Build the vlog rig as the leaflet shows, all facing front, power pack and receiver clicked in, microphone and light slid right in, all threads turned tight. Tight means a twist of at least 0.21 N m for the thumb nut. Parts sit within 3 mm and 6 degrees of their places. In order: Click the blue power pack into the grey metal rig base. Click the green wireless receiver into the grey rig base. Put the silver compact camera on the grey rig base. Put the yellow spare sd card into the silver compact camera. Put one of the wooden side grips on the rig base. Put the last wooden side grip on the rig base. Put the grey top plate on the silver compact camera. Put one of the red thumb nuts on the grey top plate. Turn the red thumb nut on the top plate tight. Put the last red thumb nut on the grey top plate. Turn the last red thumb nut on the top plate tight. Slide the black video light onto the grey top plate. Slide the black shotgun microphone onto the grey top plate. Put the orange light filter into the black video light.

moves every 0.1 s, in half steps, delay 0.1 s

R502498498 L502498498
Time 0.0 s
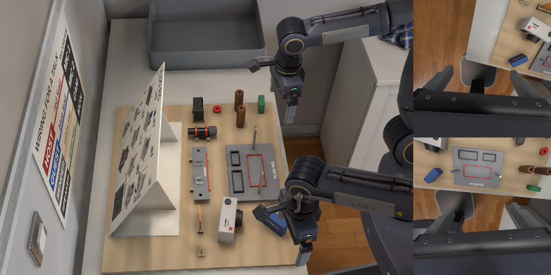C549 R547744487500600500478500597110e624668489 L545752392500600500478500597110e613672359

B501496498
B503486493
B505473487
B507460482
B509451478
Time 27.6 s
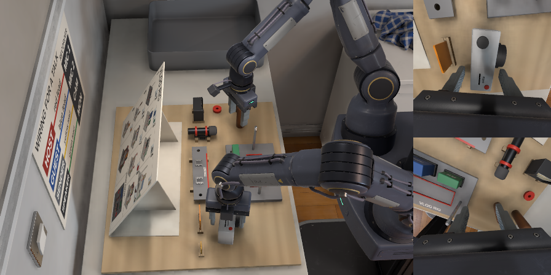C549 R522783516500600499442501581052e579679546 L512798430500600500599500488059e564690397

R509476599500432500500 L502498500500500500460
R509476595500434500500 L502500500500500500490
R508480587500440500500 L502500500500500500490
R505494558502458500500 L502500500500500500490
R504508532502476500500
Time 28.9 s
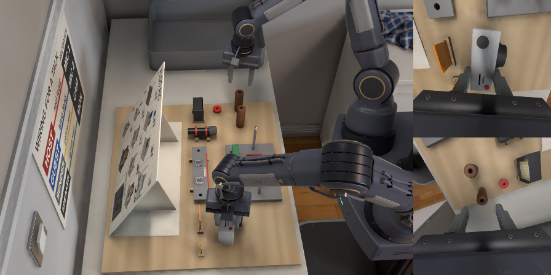C549 R525778547500600500402500522052e591678556 L512798430500600500599500488042e564690397

L502442502
L504414506
L509396513502498500500
L515394521502496500500
L518396533500496500500
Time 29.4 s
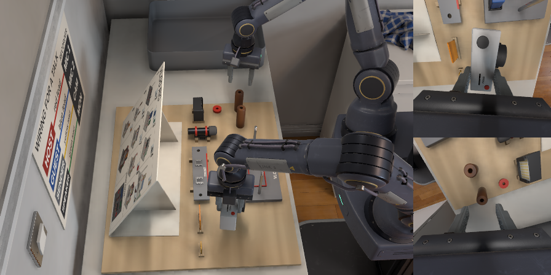C549 R525778547500600500402500522052e591678556 L513779432500600500599500489042e571684396

L527410549500494500500
L535420566500494500500
L542442576500492500500
L546460586500490500500
L549482591500490500500
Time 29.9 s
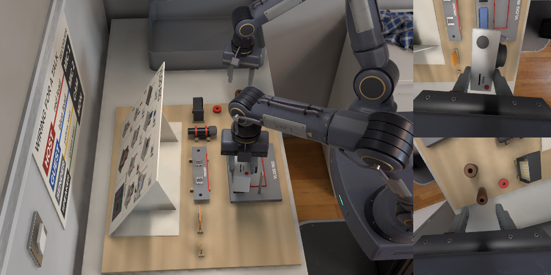C549 R525778547500600500402500522052e591678556 L522758449500600500600500495042e580676401

L547502591502490500500
L544530582502492500500
L538556570502494500500
L529578552502494500500
L522592535
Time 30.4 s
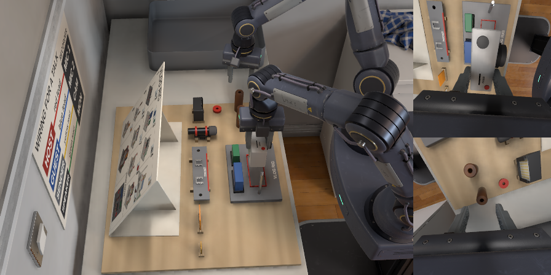C549 R525778547500600500402500522052e591678556 L533766471499600500600501503042e578676413

L513594519
L508588508500498500500
L504566502
L502544498
L502518496
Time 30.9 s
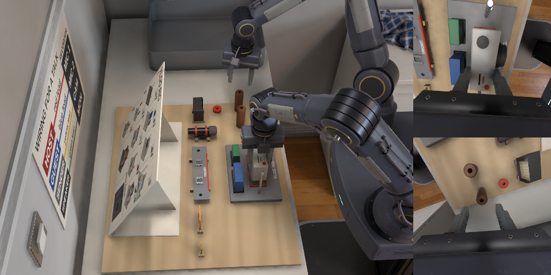C549 R525778547500600500402500522052e591678556 L536789475500600500600500505042e570683422

L502504498
hold
hold
L502504498
L502512496502502500500
L502514496
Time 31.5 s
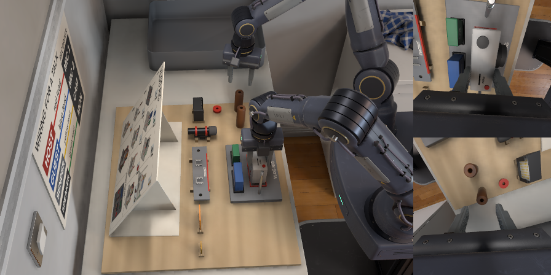C549 R525778547500600500402500522052e591678556 L535791475500600500600500505042e568684423

L500510498
hold
hold
hold
L502500498500500500510
hold
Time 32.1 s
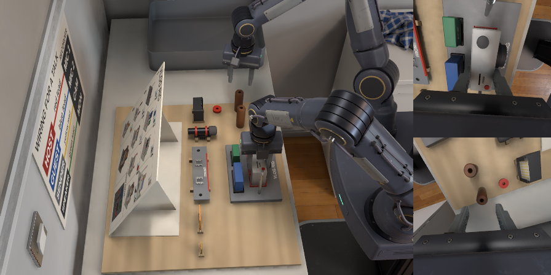C549 R525778547500600500402500522052e591678556 L535794475500600500600500504042e567685424

hold
hold
L502486498
L502460498
L496434492500498500474
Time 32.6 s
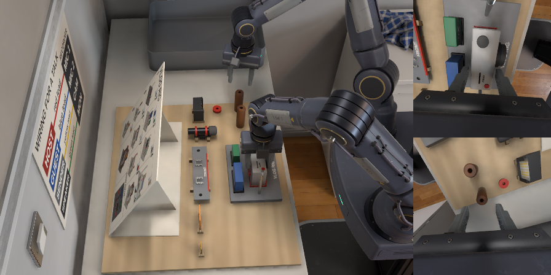C549 R525779547500600500402500522052e591678556 L535792475500600500600500504052e567685423

L487416477500494500500
L472422456500488500500
L457448434500484500500
L448478417500480500500
L444502413500478500500
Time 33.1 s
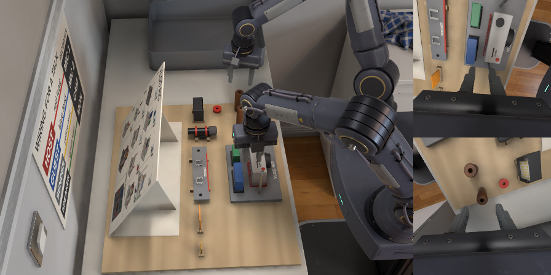C549 R525778547500600500402500522052e591678556 L528775464500600500599500514026e574679414

L444516415500478500500
L444524413500478500500
L442528413500480500500
L444530415500480500500
L446530417500480502500
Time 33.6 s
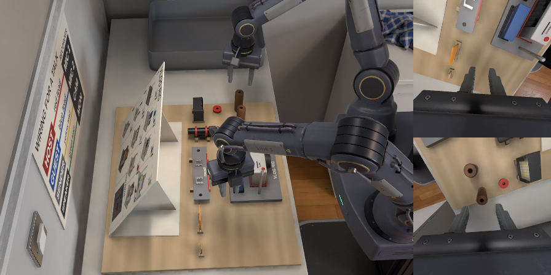C549 R525778547500600500402500522052e591678556 L511781441501600500594499534026e570683405

L446528415500478502500
L448526419500480500500
L450528423500480500500
L461526440500484502500
L478526463500492502500
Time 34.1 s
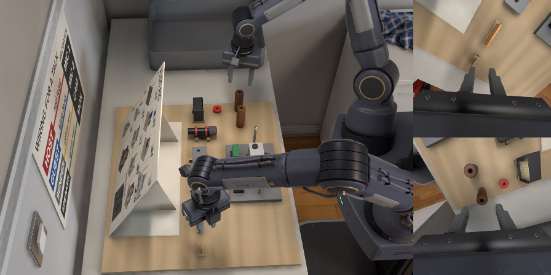C549 R525778547500600500402500522052e591678556 L497789419501600501586499552026e563691398

L491520484500496500500
hold
L502500498
hold
hold
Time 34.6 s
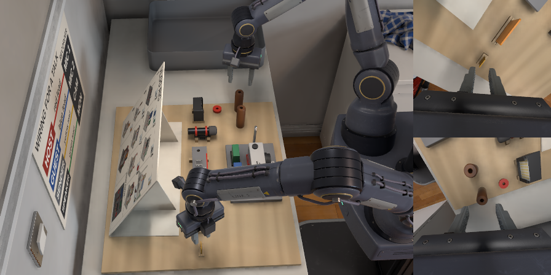C549 R525778547500600500402500522052e591678556 L494792416501600501584499554026e560695397

L502508500498518502500
L502518500498536502500
L502524500500546500500
L502528500500548500500
L502532500500548500500
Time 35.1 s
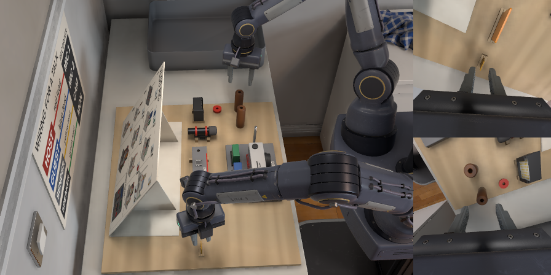C549 R525778547500600500402500522052e591678556 L494796416500600500596500529026e559697395

L502534500500542500500
L500530498500524502500
L502524500500508502475
L502512500
L502504498
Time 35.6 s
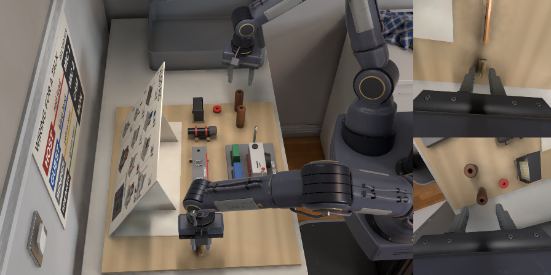C549 R525778547500600500402500522052e591678556 L494805416500600500600500504026e556702394

L502500498
hold
hold
hold
hold
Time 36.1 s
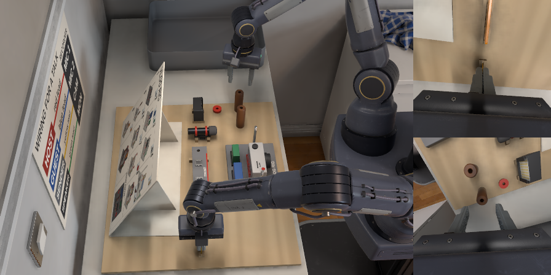C549 R525778547500600500402500522052e591678556 L494805416500600500600500505001e556702394

hold
L502480500
L508462506
L523452529
L539452556
L552454575
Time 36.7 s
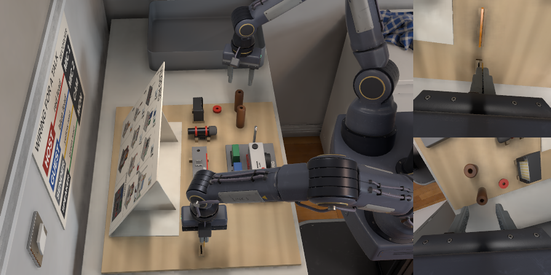C549 R525778546500600500402500522052e591678556 L497797420499600500600501505001e559698394

L560462581
L562466585
L562466587
L562466585
L564464587
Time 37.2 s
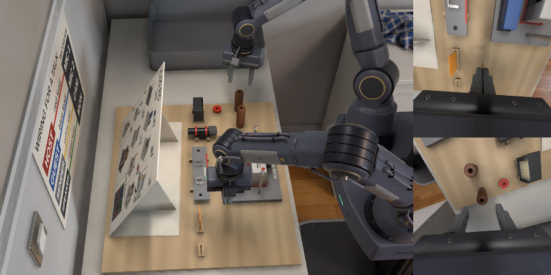C549 R525778547500600500402500522052e591678556 L513787443499600500600501505001e566686403

L564466585
L562466585
L562470583
L556478577
L541496556502500498500
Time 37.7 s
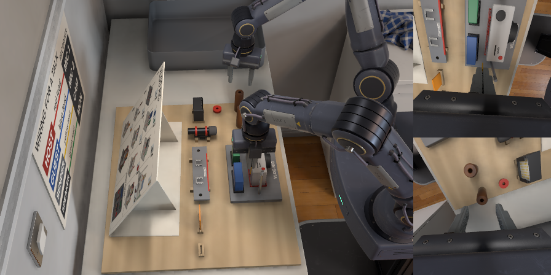C549 R525778547500600500402500522052e591678556 L530779467499600500600501505001e573680414

L524514531
L513520515
L506518504
L502510498
hold
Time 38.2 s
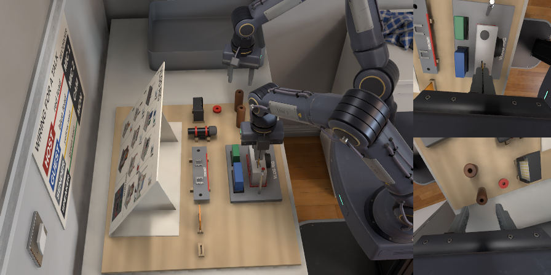C549 R525778547500600500402500522052e591678556 L535782473500600500600500505001e572680419

hold
hold
L502502498
L502506500
L504510500
L502508498
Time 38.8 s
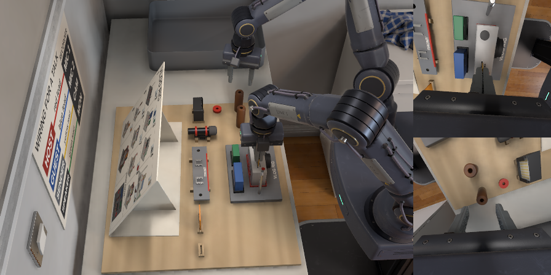C549 R525778547500600500402500522052e591678556 L535783474500600500600500505001e572681419

L502504498
L500502498
hold
L498500498
hold
hold
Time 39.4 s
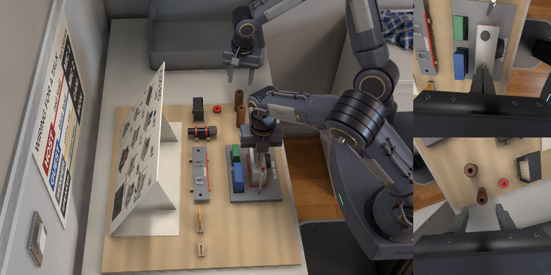C549 R525778547500600500402500522052e591678556 L534785474500600500600500505001e571681420

L500500498
L502500496
L504502494
L504504496
L502506498
L502508498
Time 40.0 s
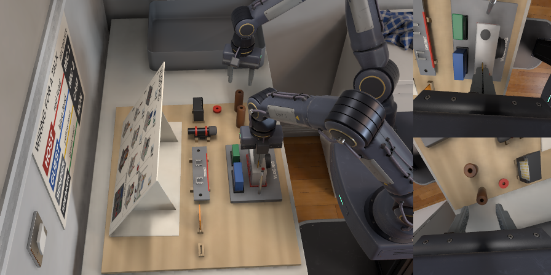C549 R525778547500600500402500522052e591678556 L534786473500600500600500505001e571681420

L502510498
L502510500
L502510500
L502510498
L502508498
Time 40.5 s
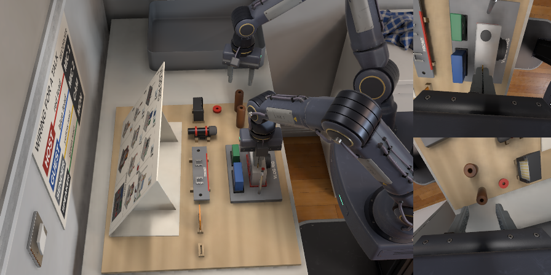C549 R525778547500600500402500522052e591678556 L534789473500600500600500505001e569683421

hold
hold
L502500498500500500512
hold
hold
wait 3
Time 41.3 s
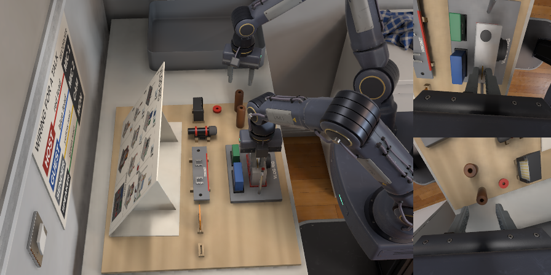C549 R525778547500600500402500522052e591678556 L534790473500600500600500505013e569683421

R502500498 L502496498
R502520498 L502476498
R502544496 L502452494500500502537
R502556496 L503434476
R502556498 L504428452500500500500
R502548498 L506438426
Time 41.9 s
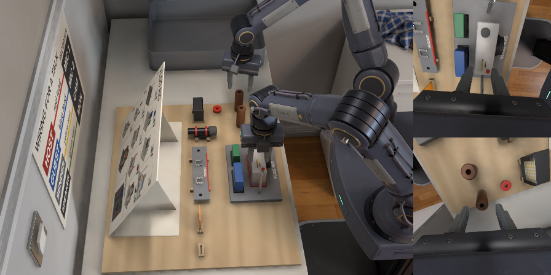C549 R525787547500600500402500522052e586681557 L535781471499600500600501505041e573679417

R502536498502500502460 L507458410
R502520498502500502460 L507474404
R502506498500500500460 L507484402
L507490400
L507490396
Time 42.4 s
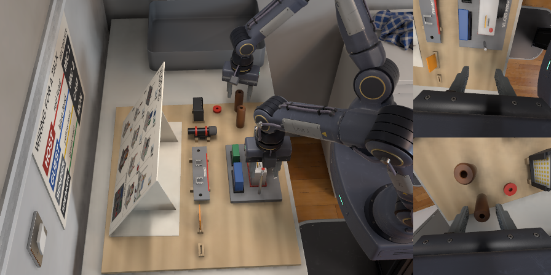C549 R525796546500600500402500522052e582684559 L536770448500600500600500505050e586673401

R502498500500500500460 L507490398
L507490400
L507490408
L506490418
L505492436
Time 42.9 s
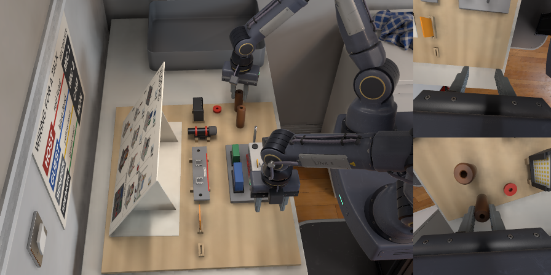C549 R525796546500600500402500522026e582684559 L537768420500600501600500505050e599671389

L502496454
L501498476
L502498492
hold
hold
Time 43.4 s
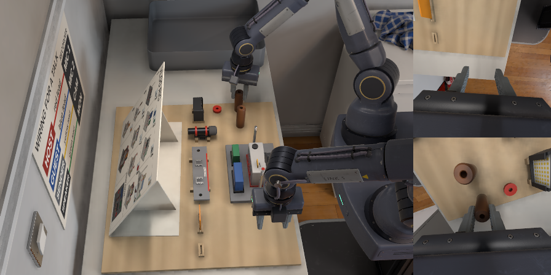C549 R525796546500600500402500522026e582684559 L537767410500600500600500505050e603670387

hold
hold
R502482498
R502464498
R502450498
R502438494500498500500
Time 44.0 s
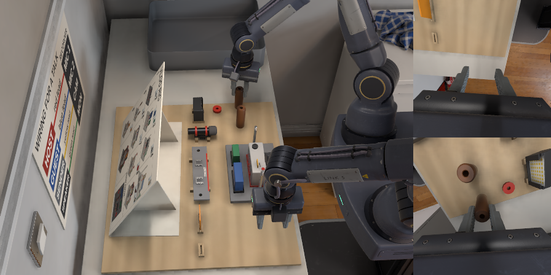C549 R525791546500600500402500522026e584683558 L537767410500600500600500505050e603670387

R505422484
R507410472500496500500
R510410452500492500500
R515424439500490500500
R518442421500486500500
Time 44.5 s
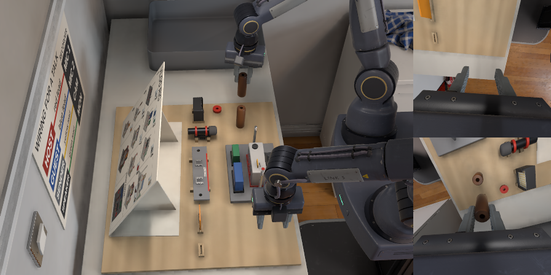C549 R526769538499600500401499517026e594675553 L537767410500600500600500505050e603670387

R523462411500484498500
R523476403500484498500
R523486401500484500500
R523490407498486500500
R520492419498486500500e478504493
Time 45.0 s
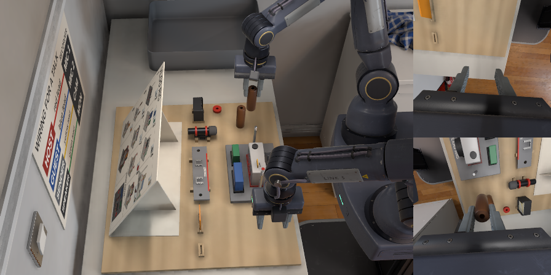C549 R532761513500600501400500502026e596672548 L537767410500600500600500505050e603670387

R515496439498490500500e476506497
R510504462500494500500e482504495
R505510480
R502512494
R502508500
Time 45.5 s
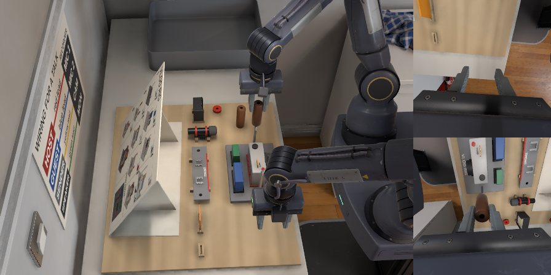C549 R534762501500600500400500496026e591673546 L537767410500600500600500505050e603670387

hold
hold
hold
R502510500
R502524500
R502536500
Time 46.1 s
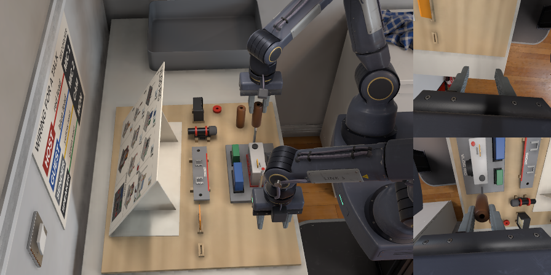C549 R534763501500600500400500496026e590674546 L537767410500600500600500505050e603670387

R502546500
R502564500
R502576500
R502576500
R502570500
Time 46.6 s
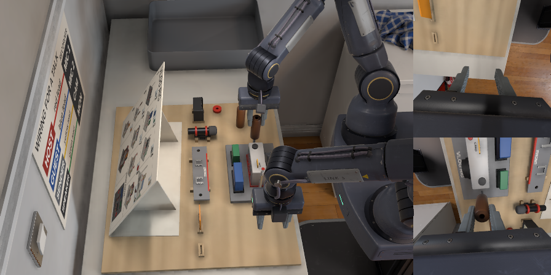C549 R534779501500600500400500496026e582678546 L537767410500600500600500505050e603670387

R502550500
R502532500
R502518500
hold
hold
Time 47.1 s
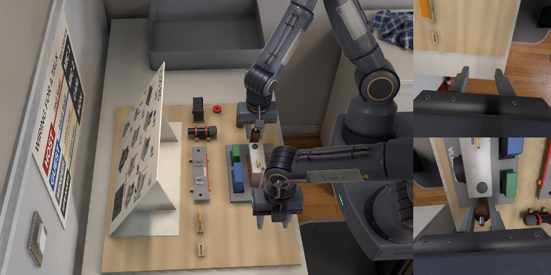C549 R534792501500600500400500496026e574682545 L537767410500600500600500505050e603670387

R502498500
hold
hold
hold
R502498500500500500511
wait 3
R502490500
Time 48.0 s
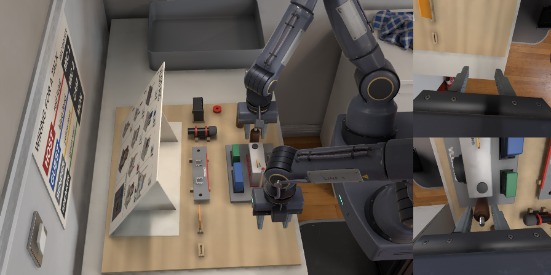C549 R534791501500600500400500496037e574682545 L537767410500600500600500505050e603670387

R502470500
R497450510500500502515
R490440536
R483446561
R476466581
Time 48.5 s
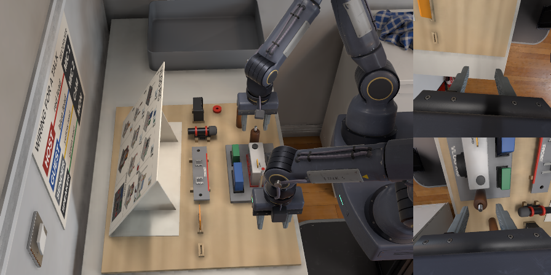C549 R533782504499600500400499496052e581678547 L537767410500600500600500505050e603670387

R473482589
R476488585
R480494571
R488506545500498500500
R495512522
